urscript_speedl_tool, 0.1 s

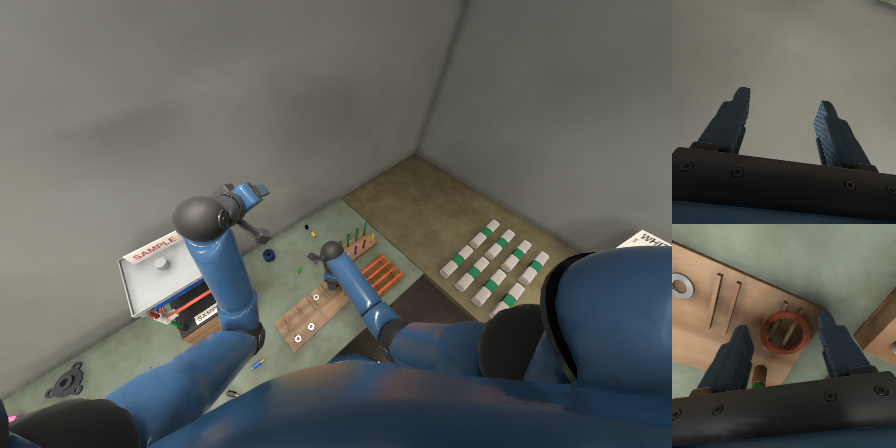R -6 869 357, 3 100 -1, 23 0 97, 64. L -214 427 394, 1 63 78, -81 46 -36, 64. Base. Camera 902, 0 81 59, 100 0 0

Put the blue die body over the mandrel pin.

speedl(in_tool([0.001, 0.001, 0.021, 0.00, 0.00, 0.00]), a=5) # right
rq_move(81) # right
speedl(in_tool([0.000, 0.000, 0.000, 0.00, 0.00, 0.00]), a=5) # left
rq_move(82) # left
set_base([0.000, 0.000, 0.00])
